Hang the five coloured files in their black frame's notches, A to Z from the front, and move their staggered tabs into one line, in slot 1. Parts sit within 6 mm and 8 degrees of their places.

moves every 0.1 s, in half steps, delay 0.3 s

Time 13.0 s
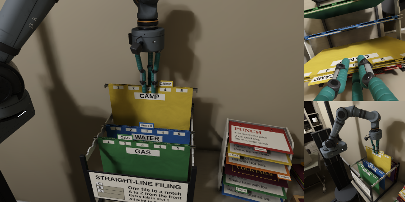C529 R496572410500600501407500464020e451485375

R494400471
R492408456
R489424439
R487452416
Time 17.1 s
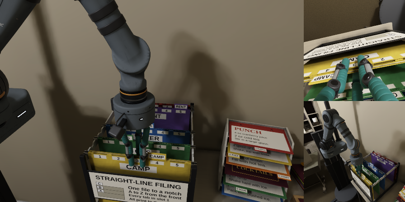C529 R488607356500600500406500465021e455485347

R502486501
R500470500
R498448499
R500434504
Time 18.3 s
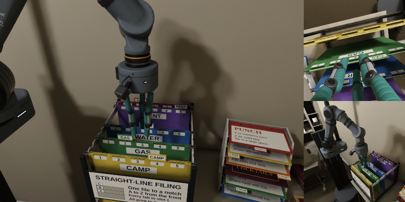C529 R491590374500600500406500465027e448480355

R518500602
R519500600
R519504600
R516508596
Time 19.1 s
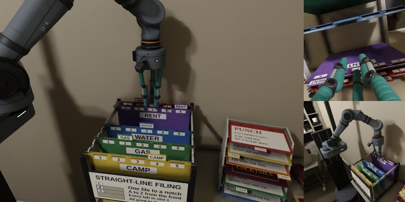C529 R498591417499600500406499465027e456491385

hold
hold
R495506502
R492514503500498500500
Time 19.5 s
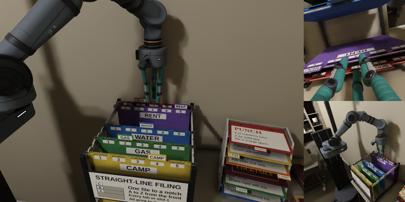C529 R499593425500600500406500465027e457495390

R495532502
R498550499
R501554498
R502546501500500500488
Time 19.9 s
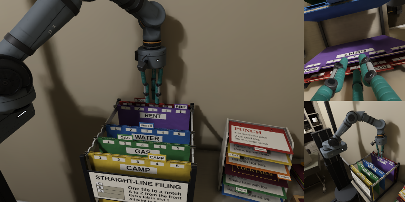C529 R498594425500600500407500464027e457495390

R500528500
hold
R500500500501502498500
R500500500
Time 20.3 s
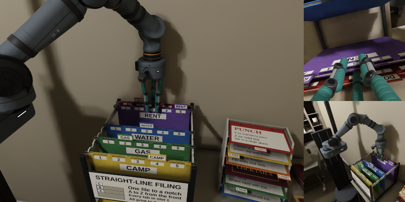C529 R498604425500600500407500464027e460499392

R500500500500500500492
R500496500
R501480498
R500458496
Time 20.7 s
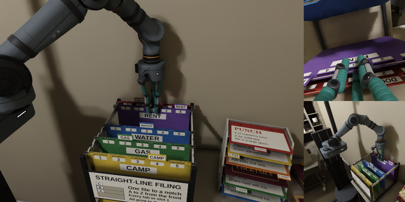C529 R498605425500600500406500465021e460500392

R497432483
R494412471
R492402461
R493402459
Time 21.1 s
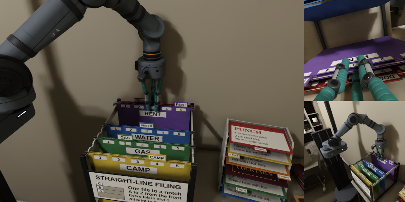C529 R498601425500600500407500464020e459497391

R492402461
R494402462
R494402462
R492402461
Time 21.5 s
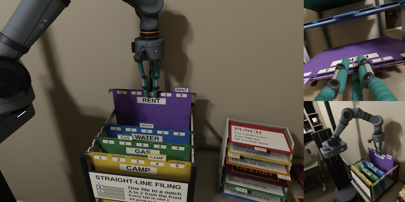C529 R497581418501600501407501464020e453487383

R492402461
R492404461
R492408456
R492416447
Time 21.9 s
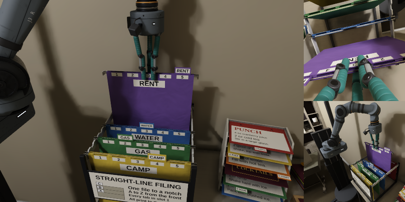C529 R495560409500600501407501464020e447480375

R488440428
R486472414
R488500423
R490518447
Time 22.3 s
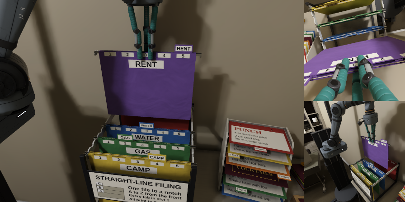C529 R494540400501600500407501464020e443477370

R496516476
hold
R499500502
hold
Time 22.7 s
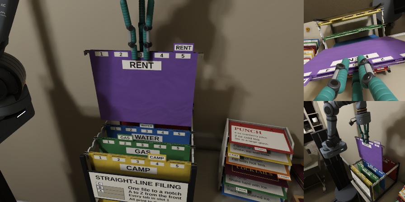C529 R491539384500600501407501464020e438474360

hold
R503520499
R505542498
R503568499
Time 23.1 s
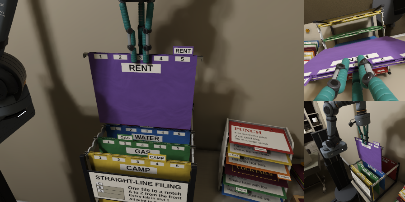C529 R491540384500600500407500464020e438474359

R500584500
R498594499
R498596499
R497598501
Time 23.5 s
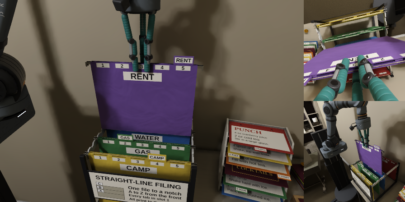C529 R492548383500600500407500464020e438474359

R500596500
R500596500
R498596499
R498596499
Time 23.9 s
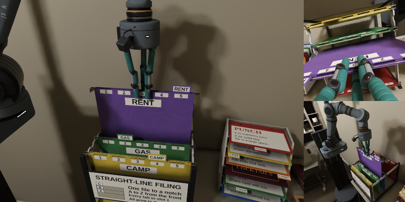C529 R492569383500600500407500464020e441475359

R500590500
R500574500
R497554501
R498526499
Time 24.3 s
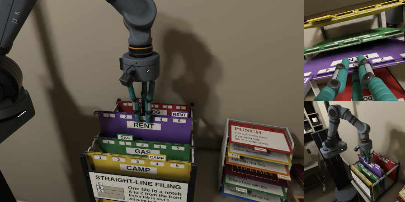C529 R491590383500600500407500464020e449480363

hold
R500498500
hold
R502502501
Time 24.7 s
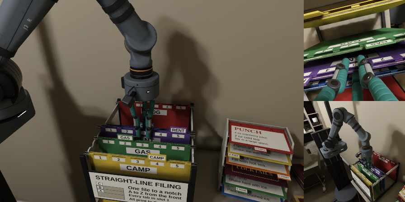C529 R491603383500600500407500464020e455485365

R502508501
R503516499
R503522499
R503522499500500500510
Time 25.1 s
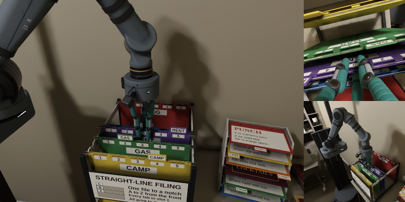C529 R491603383500600500407500464020e455485365

R500512500500500500507
hold
hold
R500498500
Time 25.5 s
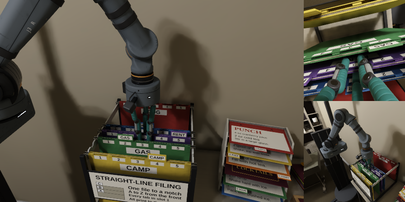C529 R492607383500600500407500464023e458487366

R500486500
R500470500
R500448500
R500434504500500500528
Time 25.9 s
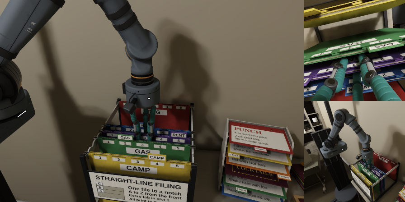C529 R492607383500600500407500464027e458488366

R506438534
R513454566
R517476590
R517494599
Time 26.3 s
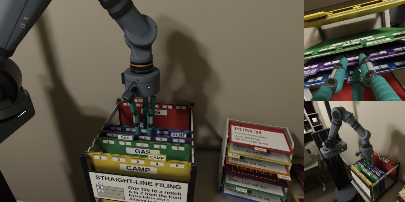C529 R492597384501600500407501464028e453483364

R516500601
R519502600
R519504600
R517508594
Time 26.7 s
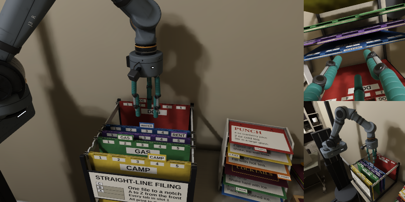C529 R495590401500600500407500464056e453484374

R514510578
R509510555
R507504528
hold
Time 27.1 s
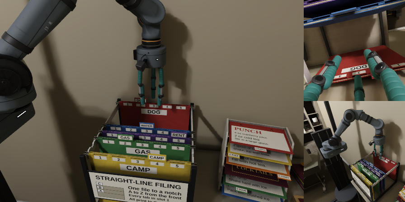C529 R498591422500600500407499464055e456492389

R500500500
hold
hold
hold
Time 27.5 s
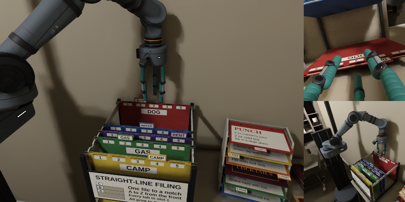C529 R499592429500600500407500464055e457496394

R498506499
R496514500
R496534503
R499550502
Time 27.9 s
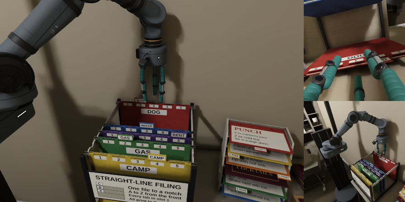C529 R499593430500600500407500464055e457496394

R500554500
R501546498500500500460
R500526500
hold
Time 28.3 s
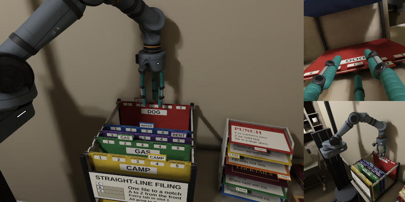C529 R498599430500600500407500464055e459498395

hold
hold
hold
hold
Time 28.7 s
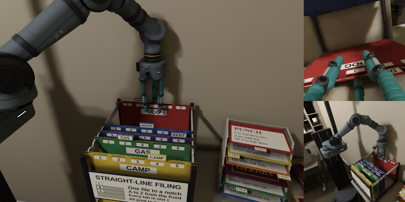C529 R499606430500600500407500464043e460501397

hold
hold
R500500500500500500492
hold
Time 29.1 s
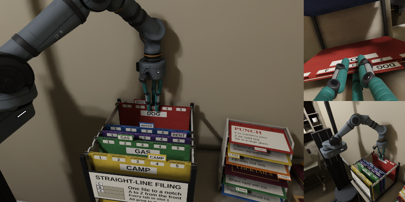C529 R498606430500600500407500464021e460501397

hold
R500496500
R501480498
R500458496
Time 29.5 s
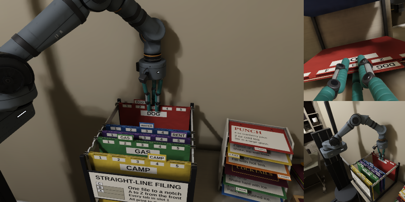C529 R498606430500600500407500464020e460501397

R496430480
R491408463
R490398451
R490396451
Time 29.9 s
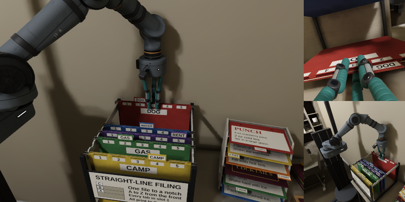C529 R499601429500600500407500464020e459499395

R492398452
R493396455
R492396452
R492396452
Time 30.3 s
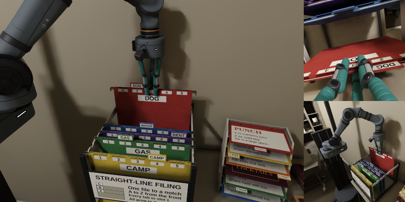C529 R497581420501600501407501464020e452487386

R492398452
R491400449497502501500
R490410438
R487426425
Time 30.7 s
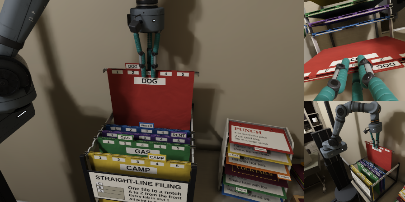C529 R495558410500600501407501464020e446480377

R483454406
R481480391
R479496386
R481502391
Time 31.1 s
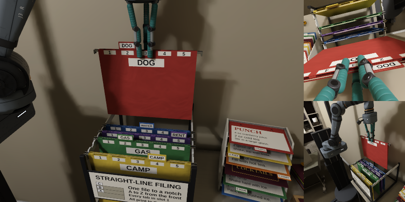C529 R493539397500600500406500465020e442476369

R485512415
R489520444
R494514471
hold
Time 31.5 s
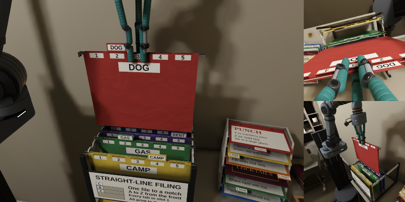C529 R490537374500600500406500465020e434472355

hold
R501500503
R502504501
R503518499
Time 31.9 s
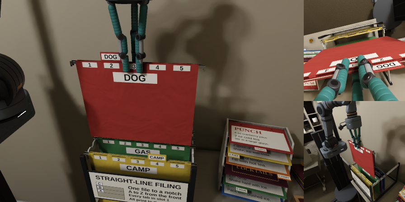C529 R488540366500600499406500465020e431471350

R501540498503498499500
R500566500
R500584500
R498594499
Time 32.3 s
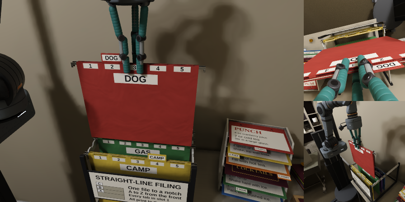C529 R489541366500600499406500465020e432471351

R498596499
R498596499
R498596499
R497598501
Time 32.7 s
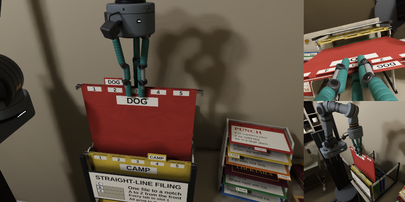C529 R489559366500600500407500464020e433472350

R499598502
R500596500
R498590499
R497574501
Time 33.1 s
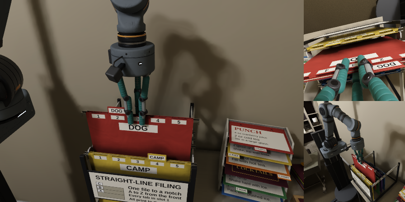C529 R488580366500600500407500464020e440474352

R499554502
R500528500
hold
R498498499
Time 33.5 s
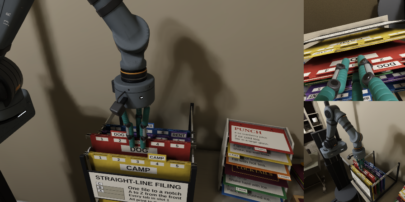C529 R488599366500600500407500464020e451480354

hold
R500500500
R504508500
R505518498
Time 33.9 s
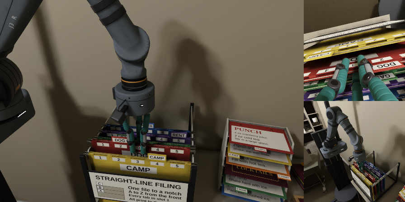C529 R488603366500600500407501464020e453482355

R504522497
R503520499500500500510
R500512500500500500507
hold
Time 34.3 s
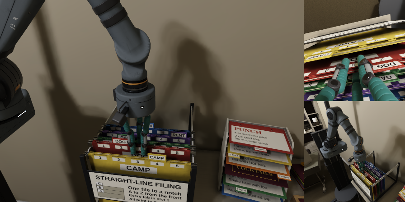C529 R488605366500600500407500464020e455483355

hold
R500496500
R500486500
R500470500
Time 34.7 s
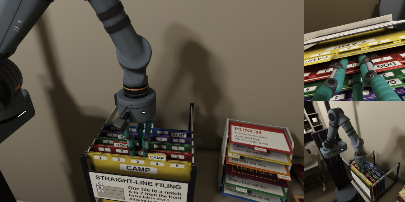C529 R489607365500600500407500464027e457484356

R500448500
R503434499499500502494
R516442485501500512500
R532460471503500521500
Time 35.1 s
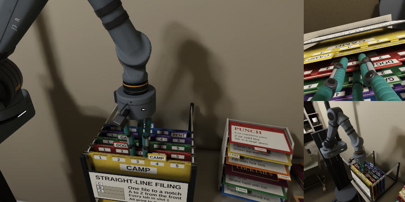C529 R489604365500600500407501464027e455483355

R545484461506502529500
R546500460507502532500
R543510461503500521500
R539514465
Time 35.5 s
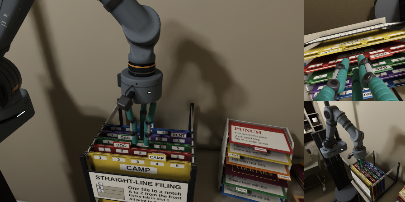C529 R492592363493600501407494464021e453481351

R524510478
hold
hold
R500500500500500500500
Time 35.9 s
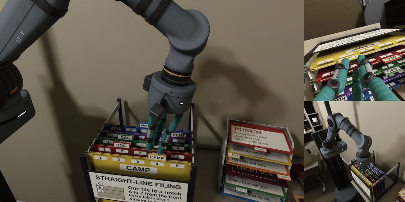C529 R501593355478597504409480464021e466492347

hold
hold
R500514500
R501528503
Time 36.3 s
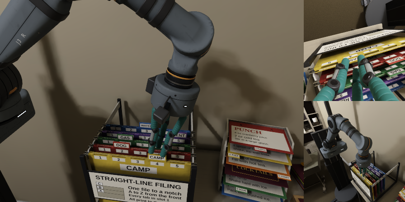C529 R502593354478597504409481464021e467493346

R501536503
R502534501500500500478
R501520498
hold
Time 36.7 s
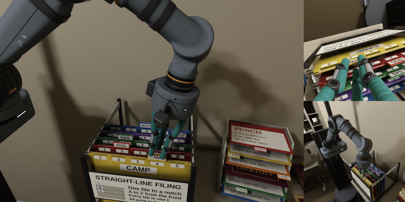C529 R502596354478597504409481464021e468494346

hold
hold
hold
R502496501
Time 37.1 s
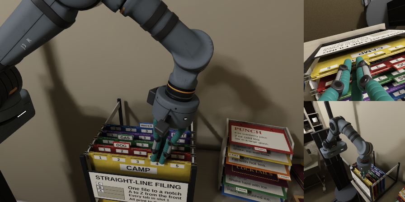C529 R503601354478597503409480464009e470496347

R500478500
R492462503
R456462508
R415474515
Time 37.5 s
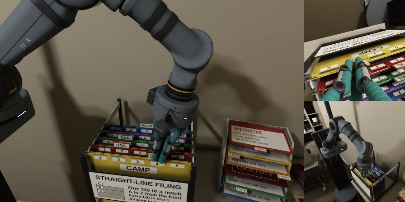C529 R503601354478597504409481464007e470496347

R391486519
R387494519
R387500519
R391502519
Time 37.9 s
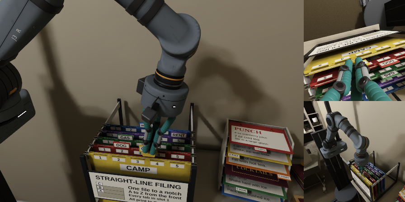C529 R494594355479598504409481464007e462487347

R413510516
R437518512
R468516507
hold
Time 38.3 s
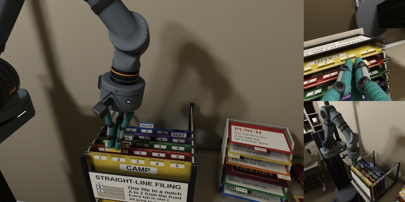C529 R470593359479598503408482464007e446477348

hold
R501500498
hold
hold
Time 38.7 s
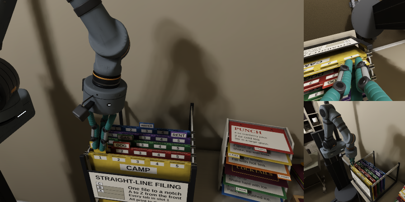C529 R461596361478597504409481464007e444476349

R499502497
R499506497
R501508498
R500512500
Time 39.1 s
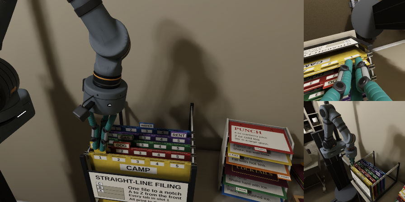C529 R461596360478597504409481464007e444476349

R502514501
R500518500
R500518500
R500512500
